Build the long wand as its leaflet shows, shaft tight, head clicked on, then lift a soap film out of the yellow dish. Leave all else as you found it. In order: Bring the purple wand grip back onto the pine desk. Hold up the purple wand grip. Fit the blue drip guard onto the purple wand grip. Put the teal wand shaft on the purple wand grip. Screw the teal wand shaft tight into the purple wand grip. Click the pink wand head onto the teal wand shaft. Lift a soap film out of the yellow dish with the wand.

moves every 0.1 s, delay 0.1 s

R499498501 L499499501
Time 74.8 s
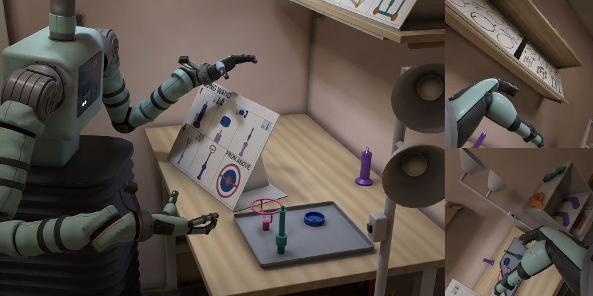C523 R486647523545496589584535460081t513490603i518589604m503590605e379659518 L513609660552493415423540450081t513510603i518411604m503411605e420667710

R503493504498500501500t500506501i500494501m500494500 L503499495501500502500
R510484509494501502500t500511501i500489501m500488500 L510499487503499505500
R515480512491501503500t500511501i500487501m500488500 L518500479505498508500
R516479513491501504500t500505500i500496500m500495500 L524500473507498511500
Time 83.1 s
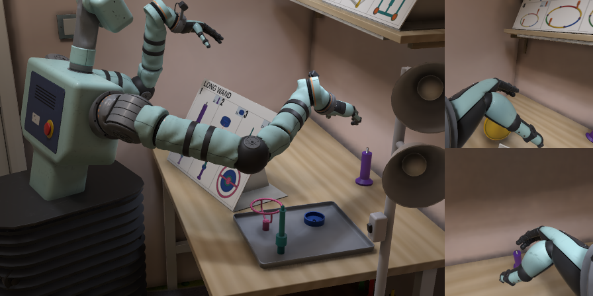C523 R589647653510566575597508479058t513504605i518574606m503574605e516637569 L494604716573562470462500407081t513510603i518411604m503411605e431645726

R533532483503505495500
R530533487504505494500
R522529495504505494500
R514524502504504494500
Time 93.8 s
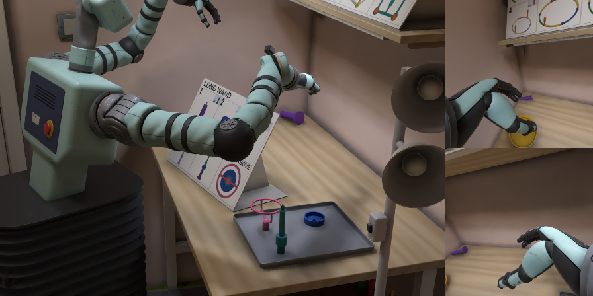C523 R552620646489562578599503512072t512497604i518582606m503581605e506618544 L492590730549584477452504413053t513493605i518427606m504427605e422616742

R486479504497498500500 L488493509511498512500t500498500i500502500m500503500e484467506
R487483504497498500500 L486497506511497513500i500500501e483467504
R489489504498497499500 L486500504512496512500t499508500i500496500e483468502
R492495504498496498500 L486503502512495512500e483469500
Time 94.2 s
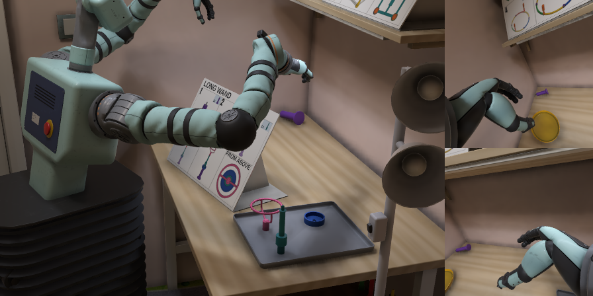C523 R547612648487566574599504514072t512497604i518582606m503582605e507613546 L487588734532595494454511412045t513488605i518431606m504431605e414600744

R494499504498496498500e504503506 L486504500511494513500e487470495
R494502504498496498500e504505506 L488504499510495512500e492475493
R495503503498496498500 L490503499508496509500e496481493
R497502503499497498500 L493502500505497506500e497488495
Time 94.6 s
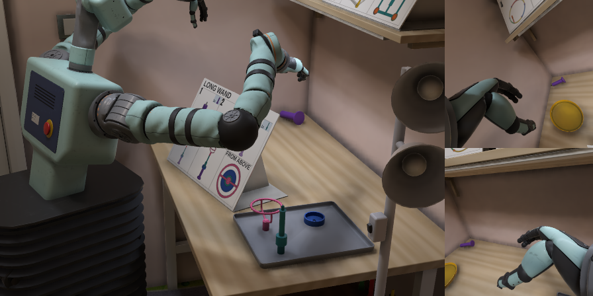C523 R544613650485568571598501520072t512497604i518582606m503582605e508613548 L481591735514598513458518411048t513491604i518430605m504430605e408586743

R498499502 L495499501
hold
hold
hold
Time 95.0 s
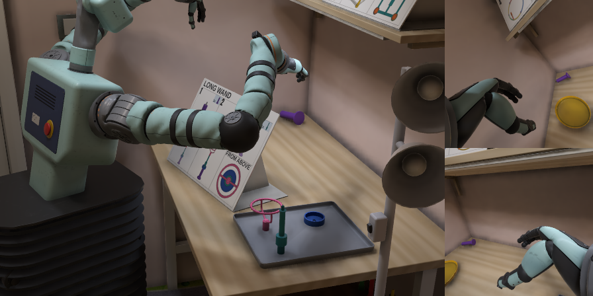C523 R544614650484569571598500522072t512497604i518582606m503582605e509615548 L480591735510598516459519411048t513491604i518430605m504430605e406582742

hold
hold
R499499499 L499499499
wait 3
B501501495
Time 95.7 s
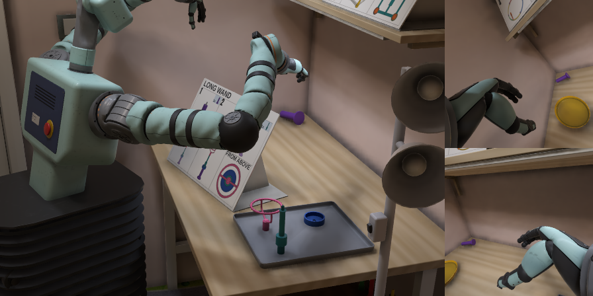C523 R544614650484569571598500522072t512497604i518582606m503582605e509615548 L480592735510598516459519411048t513491604i518430605m504430605e406582742

B502503484
B503506471
B505508458
B507510446
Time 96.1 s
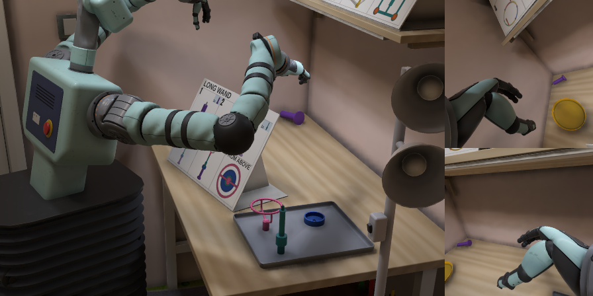C523 R546614644488569571599500517072t512497604i518582606m503582605e505615544 L486592732511598515455519413048t513491604i518430605m504430605e412582742

B508512438
B509514432
B509514429
B509514428
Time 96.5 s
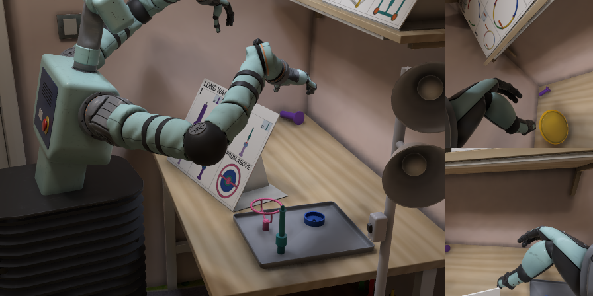C523 R547614621501569573600500498072t512497604i518582606m503582605e489615530 L505592718514598513439519423048t513491604i518430605m504430605e434582742

B509513431
B508512437
B507511446
B505509456
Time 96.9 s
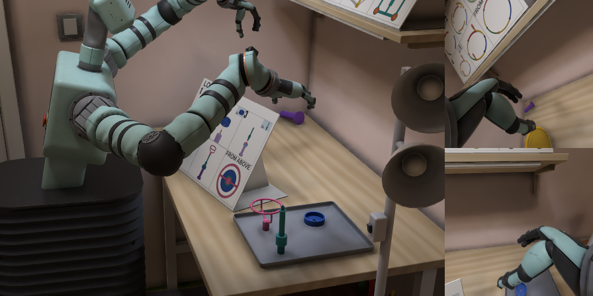C523 R544614594516569571597500477072t512497604i518582606m503582605e467615518 L523592698516598510424519437048t513491604i518430605m504430605e459582736

B504506469
R498498500 B502503483
hold
hold
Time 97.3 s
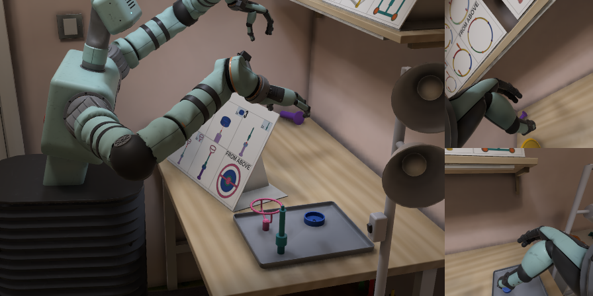C523 R540614582524569569595500468072t512497604i518582606m503582605e456615514 L530592688517598508418519445048t513491604i518430605m504430605e470582732

hold
hold
hold
hold
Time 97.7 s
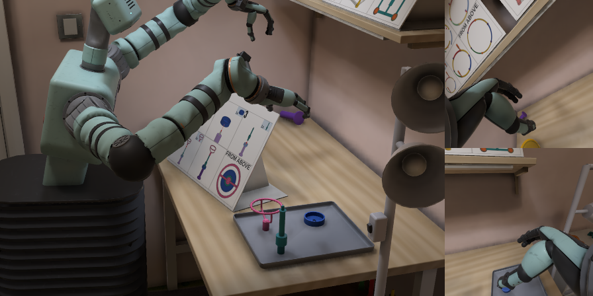C523 R540614582524569569595500468072t512497604i518582606m503582605e456615514 L530591688517598508418519445048t513491604i518430605m504430605e470582732

hold
L498499501
R499504501e502502500 L499505501e496496501
R501514501500500501500e501505499 L501514501500500501500e491493502
R501521501e501511499 L502521501e492499502
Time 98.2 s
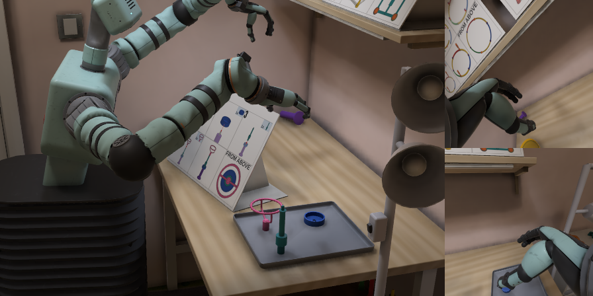C523 R540615582524569568595500468072t512497604i518582606m503582605e456615513 L530593688517598508418519445048t513491604i518430605m504430605e469581733

R501525501e499513498 L502525501e494505502
R500526501e498513498 L501525502e496509502
R499519500500500500500e499512499 L498518501e498511501
R497514500e499510500 L496514501e499512500
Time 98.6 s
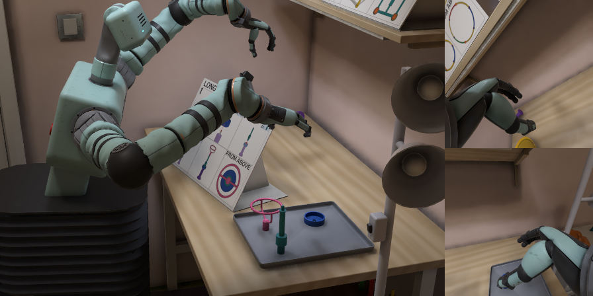C523 R541627582523569569595501467072t512497604i518582606m503582605e455619513 L531605688516598509418518445048t513491604i518430605m504430605e466583734

R496514500e497508501 L496514501e499513500
R496512500500500499500e494503503 L496512501e498512499
R496505500e490493506 L495506500e496510497
R495497500e491490506 L495498500500500499500e495502497
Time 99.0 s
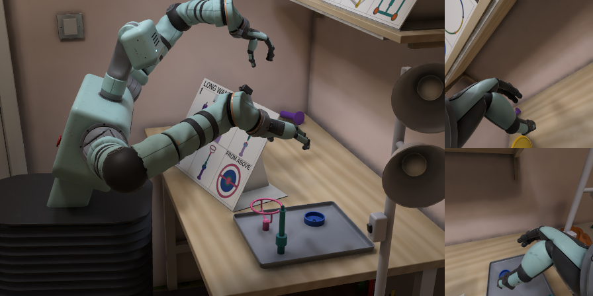C523 R541634582523569568595501467072t512497604i518582606m503582605e452620513 L531612688516598508418518445048t513491604i518430605m504430605e464587734

R495495500500500499500 L496495501e497498498
hold
hold
hold
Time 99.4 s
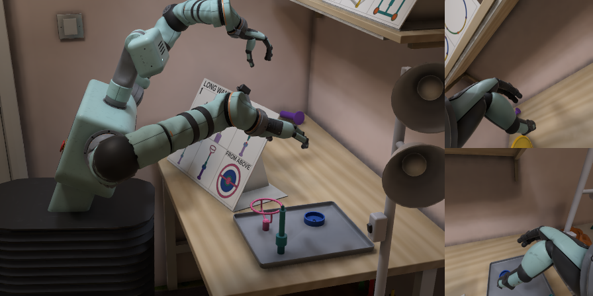C523 R540633582524569568594500467072t512497604i518582606m503582605e448616515 L529611688517598508418519445048t513491604i518430605m504430605e462587733

L507507512500501502500e510514509
L513513524500502503500e513523517
L517518534500502503500e510525520
L519521538501502504500
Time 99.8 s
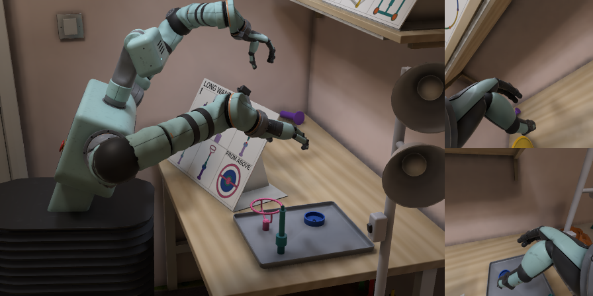C523 R540634582524569569595500467072t512497604i518582606m503582605e448616515 L532615692515599508417517447048t513491604i518430605m504430605e464592737

L520522539501502504500
L520521539500502503500
L519521540501502503500
L518521540501502503500
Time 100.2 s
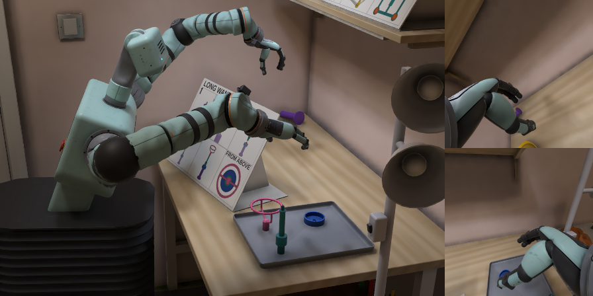C523 R540634582524569568595500467072t512497604i518582606m503582605e448616515 L542625710509599508415512449048t513491604i518430605m504430605e466602746

L518521541501502502500
L517521541501502502500
L516522541501501502500
L515522540501501501500
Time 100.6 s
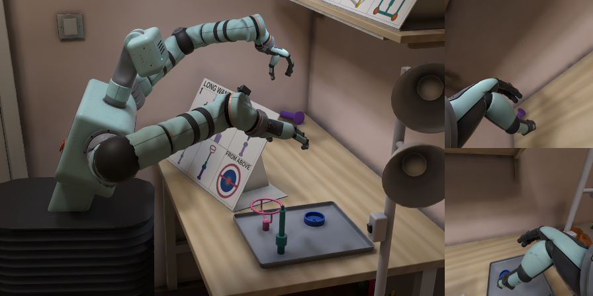C523 R540634582524569568595500467072t512497604i518582606m503582605e448616515 L550635728504599510412508452048t513491604i518430605m504430605e466611752

L513522541
L512522541501500500500
L512522541502500500500
L511522541
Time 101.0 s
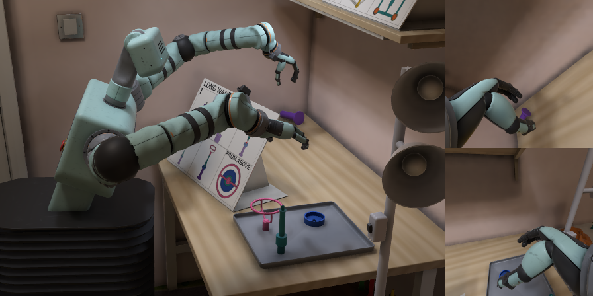C523 R540634582524569568594500467072t512497604i518582606m503582605e448616515 L557645746502599511412507453048t513491604i518430605m504430605e466618756

L509522542501499499500
L508523541502498498500
L507524541502498497500e503513502
L505524541502498497500e504512501
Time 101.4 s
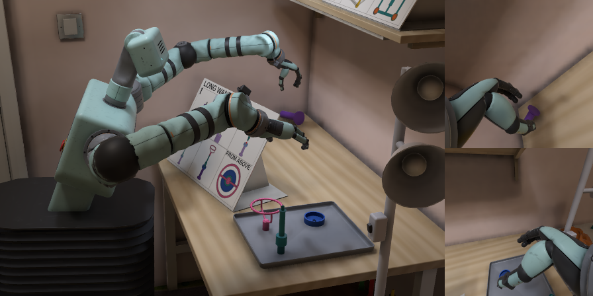C523 R540634582524569568595500467072t512497604i518582606m503582605e448616515 L562656765502599513412508452048t513491604i518430605m504430605e466625758

L504525540502497496500e504515501
L503526539502496495500e504517501
L501529537503495494500e504518501
L501530534503494493500e504517500
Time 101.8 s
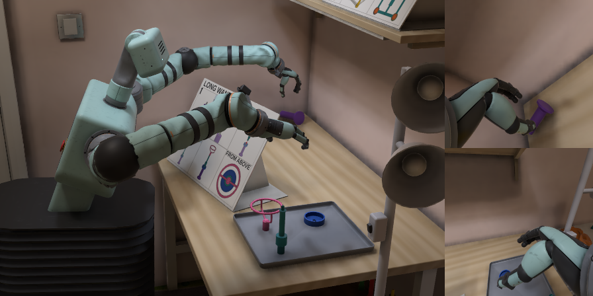C523 R540634582524569568594500467072t512497604i518582606m503582605e448616515 L564668784506599516415514449048t513491604i518430605m504430605e467630759

L500525525503494492500
L500521514502494493500
L500511506501496495500
L499502501501499498500
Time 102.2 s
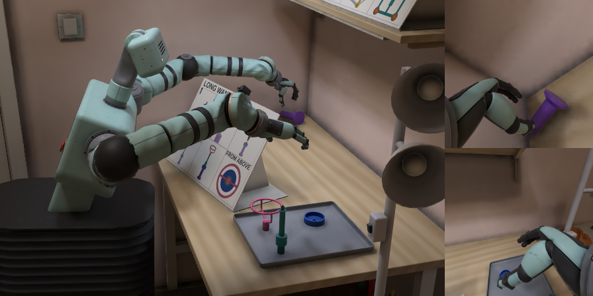C523 R540634582524569568595500467072t512497604i518582606m503582605e448616515 L565680796514597521422524442048t513491604i518430605m504430605e467636760

hold
hold
hold
hold
L499498498
